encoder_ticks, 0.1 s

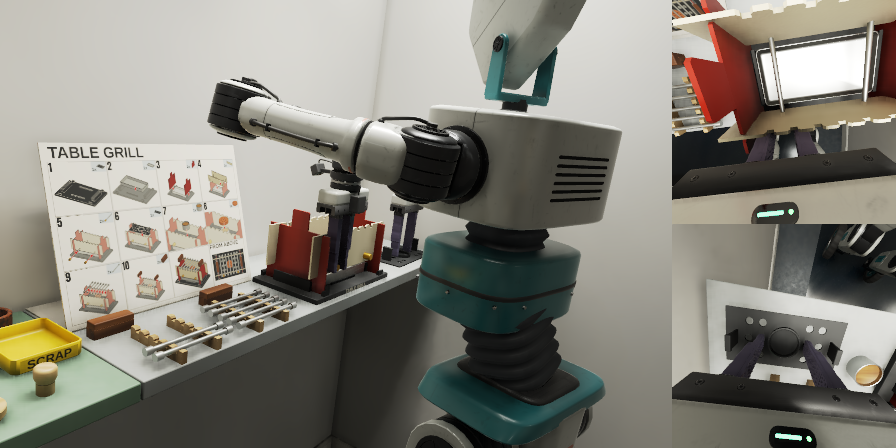R joints 93 45 -106 76 95 -77 13, 548 -317 20, 1 0 -100, -29 96 0, 73. L joints 99 30 -101 115 95 -81 -80, 373 85 70, -1 0 -100, 28 -96 0, 28. Torso joints 391. Base. Camera -436 818 397, 73 -65 -21, -64 -76 12
3106,2561,847,2914,3130,1170,2200,73,3176,2386,897,3357,3129,1130,1140,28,391,0,0,2048

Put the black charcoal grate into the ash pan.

3100,2561,847,2914,3127,1176,2200,73,3187,2386,909,3370,3144,1119,1152,28,391,0,0,2048
